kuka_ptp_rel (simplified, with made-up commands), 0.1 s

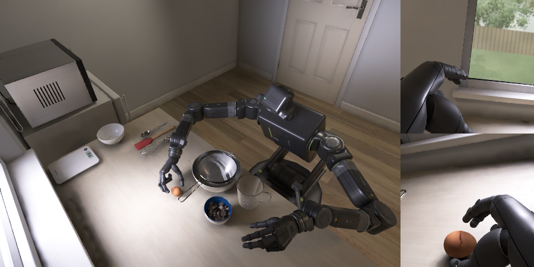R joints 110 49 -75 88 -102 37 -115, 755 -158 788, 20 73 -65, 98 -17 11, 59, tips 15 10 124, 23 84 125, 6 84 125, -10 40 66, -22 39 60. L joints 103 58 -52 96 49 -28 74, 754 255 964, 65 -64 -40, -71 -33 -62, 96, tips 15 12 123, 23 -106 124, 6 -106 125, -10 -40 66, -22 -39 60. Torso joints 35. Camera 1069 443 1684, -47 -58 -66, -75 66 -6

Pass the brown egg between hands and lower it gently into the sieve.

R: PTP_REL {A1 -0.27, A2 -0.31, A3 -0.17, A4 0.10, A5 -0.83, A6 -0.29, A7 0.74}
R: GRIP(51.1)
R: SET_thumb({thumb_x 0.0, thumb_y 5.8, thumb_z 0.0})
R: SET_index({index_x 0.0, index_y -3.7, index_z 0.9})
R: SET_middle({middle_x 0.0, middle_y -2.0, middle_z 0.0})
R: SET_ring({ring_x 0.1, ring_y 0.0, ring_z -0.9})
R: SET_little({little_x -0.8, little_y -0.4, little_z -2.5})
